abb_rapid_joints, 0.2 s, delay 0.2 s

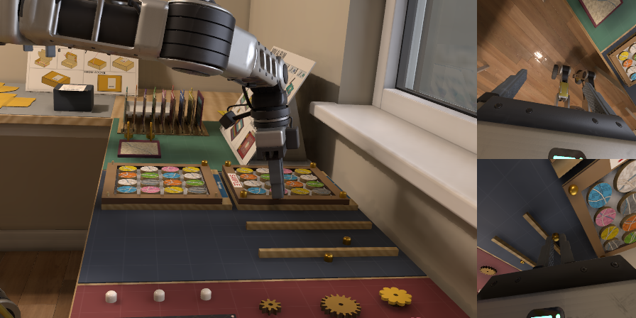R joints 85 60 -99 89 -103 75 -95, 489 -385 61, 10 -15 -98, 80 60 0, 13. L joints -25 126 38 128 -60 76 -127, 324 240 249, 0 0 -100, 0 -100 0, 110. Torso joints 365. Base. Camera -228 -1014 384, 67 69 -27, 73 -68 7
T_ROB_R: MoveAbsJ [84.6,60.3,-99.4,88.5,-103.0,74.8,-95.3], vmax, fine, tool0;
T_ROB_R: g_MoveTo 12.8;
T_ROB_L: MoveAbsJ [-25.2,125.9,37.6,128.0,-59.9,76.1,-126.5], vmax, fine, tool0;
T_ROB_L: g_MoveTo 110.0;
Set_torso [365.3];
Set_base [0.0,0.0,0.0];

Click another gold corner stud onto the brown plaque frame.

T_ROB_R: MoveAbsJ [83.6,57.2,-99.1,104.6,-107.0,79.4,-76.2], vmax, fine, tool0;
T_ROB_R: g_MoveTo 6.5;
